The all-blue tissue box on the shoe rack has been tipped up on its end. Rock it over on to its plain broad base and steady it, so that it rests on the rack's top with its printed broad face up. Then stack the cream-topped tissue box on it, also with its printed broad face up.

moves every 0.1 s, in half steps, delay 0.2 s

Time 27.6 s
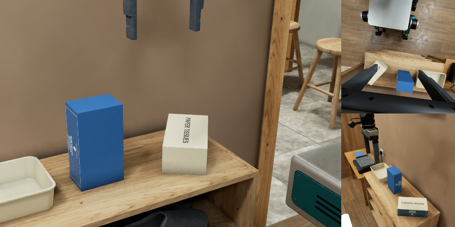C524 R498563488500600500414500449128e556458432

hold
R494506504
R484516512
R466538526
R448558540
R432578552498500498500
R424586558
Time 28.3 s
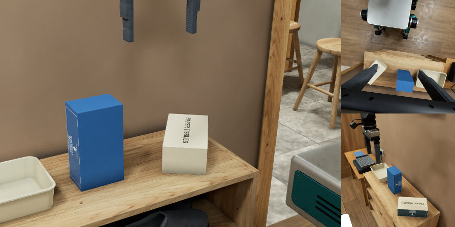C524 R495565490500600500414500449128e554460434

R420590562
R418592562
R418592562500500502500
R418592564
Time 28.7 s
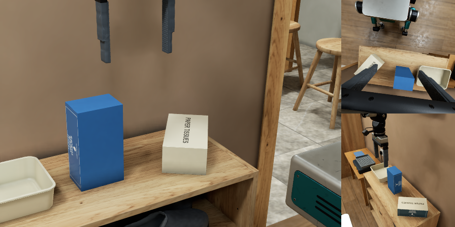C524 R484578498501600499414501449128e541473446

R420590562500500500500
R422586560500500500500
R434574550
R450554538500500502500
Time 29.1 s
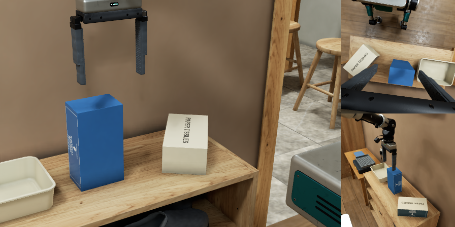C524 R468596511502600498414500449128e528494457

R468532524
hold
hold
hold
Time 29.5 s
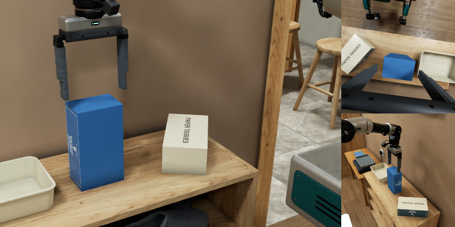C524 R459606518502600497414500449128e521516462

hold
R500510500
R500522500
R500544500
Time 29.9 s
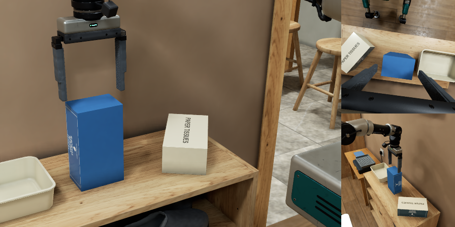C524 R458607519502600497414500449128e521518463

R500562502
R500572502
R500576502
R500568502
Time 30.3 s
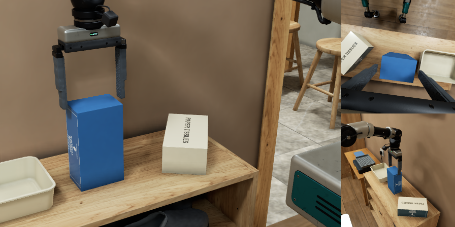C524 R458612518502600497414500449128e520521463

R498558502
R500542500
R500528500
hold
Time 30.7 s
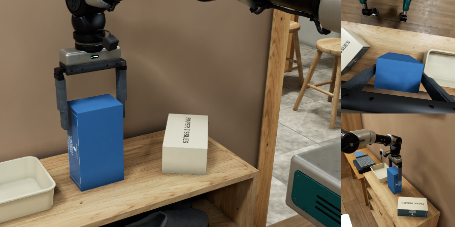C524 R458624519502600497414500449128e519530464

hold
R500502500
R500502500500500500475
hold
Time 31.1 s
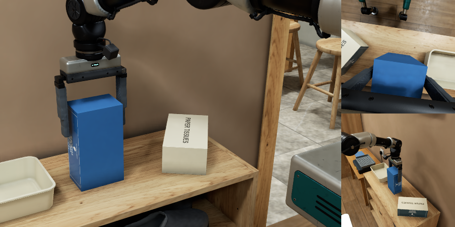C524 R458629519501600497414500449128e519532464

hold
hold
hold
hold
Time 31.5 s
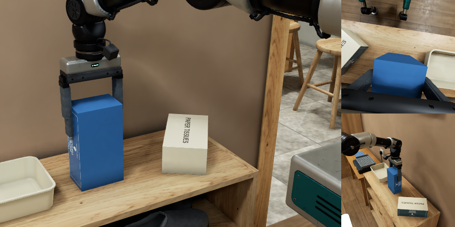C524 R458629519501600497414500449108e519532464

R502498496504500502500
R506498488510500506500
R512496478518500510500
R518494468526500514500
R522496460530500518500
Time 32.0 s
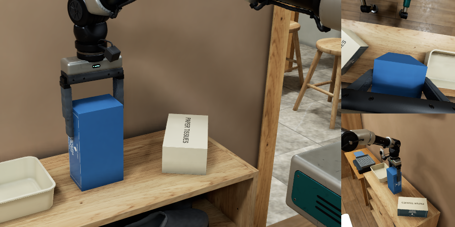C524 R459629518499600501414500449108e519527463

R528498452534500520500
R532502450536500522500
R534508446536500522500
R534512446536500522500
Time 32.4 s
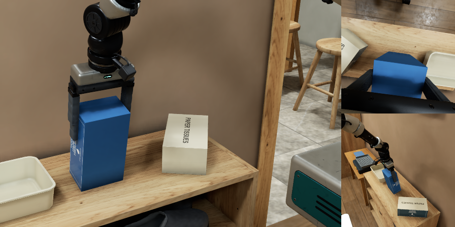C524 R462628512487597522414500449108e520502454

R532518448536502522500
R530522450536502522500
R528526454536502522500
R524530464536502522500
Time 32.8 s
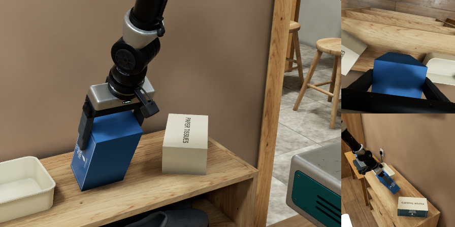C524 R467629503473585545414500449108e513493434

R518532474538500522500
R508534490538500522500
R500538502538500524500
R494540514540500524500
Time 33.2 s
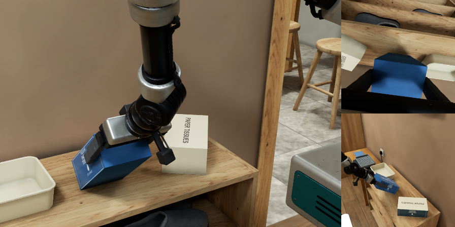C524 R471633496462567563414500449108e501506409

R490544518540500524500
R486546522540500524500
R486548526540500524500
R486548524538500522500
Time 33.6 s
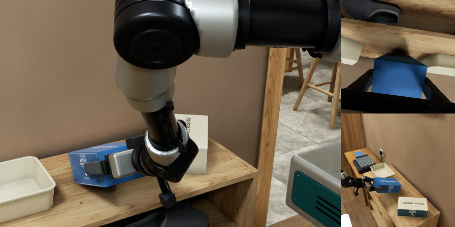C524 R470639498454544577414500449108e495532395

R490548522536500520500
R492542516530500518500
R496538512526500516500e532604512
R498530508518500512500
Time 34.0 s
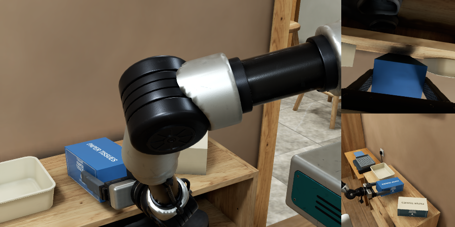C524 R467647503450518585414500449108e498559391

R500522504512500508500
hold
hold
hold
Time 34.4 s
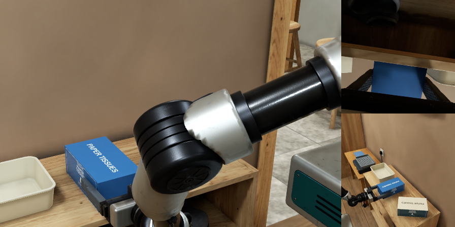C524 R467651504449504586414500449108e503575394

R500500500
hold
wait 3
R500502500500500500520
hold
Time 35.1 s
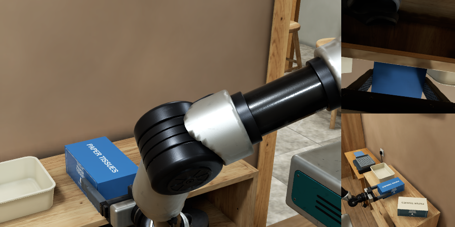C524 R467651504449504586414500449108e503575394

hold
R500500500
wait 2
R498498502492500494500
R496494504480500488500
R492484508460500476500
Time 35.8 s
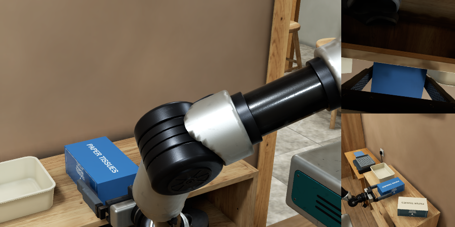C524 R467652504449504586414500449128e503575394

R494476508444500466500
R498468508430500460500
R504466504424502456500
R506462502422502454500
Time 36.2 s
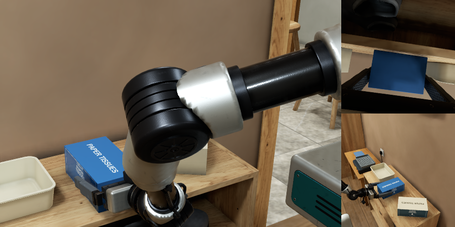C524 R465649505450527582414500448128e498559394

R506458500422500454500
R514456512428502458500
R526456530436508466500
R548464554448516476500
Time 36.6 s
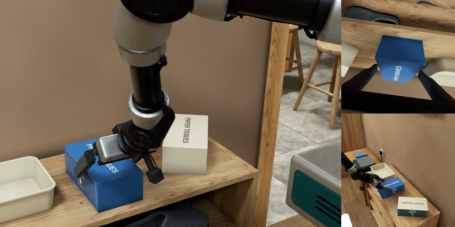C524 R466644505465572559413500450128e498518417

R568476574458524486500
R584490586466530492500
R592498590470534494500
R594502590472534496500
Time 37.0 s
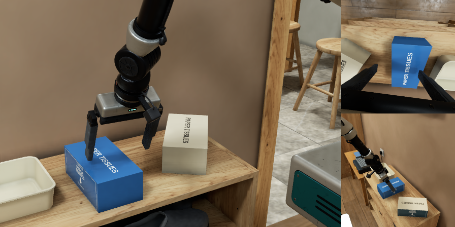C524 R474638512483592534409499458128e518500449

R594502590474534496500
R594504590474536496500
R594502590474536494500
R592502588476534494500
